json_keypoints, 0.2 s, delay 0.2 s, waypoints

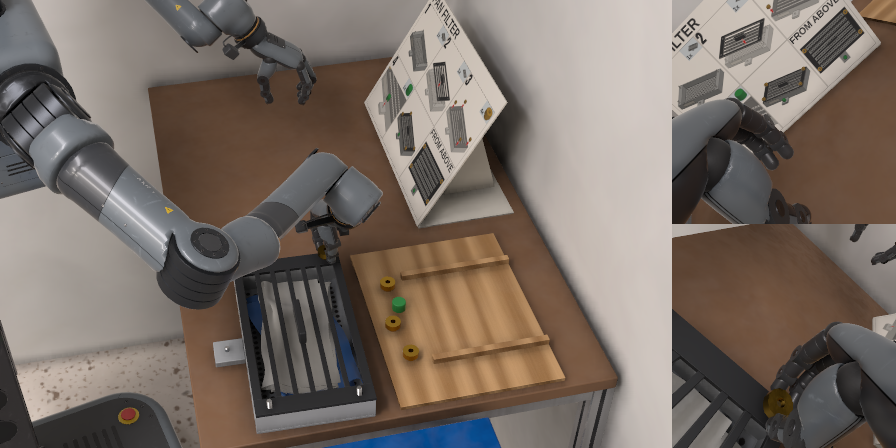R 500 -217 63, -2 -1 -100, 15 99 -1, 14, tips 14 29 123, 25 63 124, 6 56 123, -13 41 61. L 574 130 154, -1 2 -100, -95 32 2, 46, tips 17 -16 124, 26 -78 125, 6 -78 125, -15 -78 121. Base. Camera -52 -1447 1307, 32 68 -66, 90 -43 -1
{"right": {"points": [501.9, -215.2, 182.8, 497.5, -233.2, 63.1, 502.6, -199.9, 62.6], "thumb": [14.2, 29.1, 122.7], "index": [24.9, 62.6, 123.9], "middle": [5.6, 56.1, 123.2], "ring": [-13.3, 40.5, 60.9]}, "left": {"points": [575.1, 127.8, 273.9, 542.7, 140.7, 154.5, 604.7, 119.3, 153.4], "thumb": [17.0, -15.9, 123.6], "index": [26.4, -77.9, 124.8], "middle": [5.6, -78.1, 124.8], "ring": [-15.4, -78.4, 120.7]}, "base": [0.0, 0.0, 0.000]}

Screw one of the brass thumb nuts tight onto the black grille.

{"right": {"points": [501.4, -213.0, 184.1, 489.8, -217.7, 64.3, 507.1, -206.3, 64.0], "thumb": [21.1, 60.4, 109.9], "index": [23.9, 45.6, 117.9], "middle": [5.6, 43.7, 116.4], "ring": [-13.2, 40.5, 58.8]}, "left": {"points": [574.8, 127.8, 273.9, 542.2, 140.7, 154.4, 605.0, 119.2, 153.4], "thumb": [16.9, -15.0, 123.8], "index": [26.5, -78.1, 124.8], "middle": [5.6, -78.6, 124.1], "ring": [-15.2, -78.6, 120.7]}, "base": [-0.1, 0.0, -0.001]}
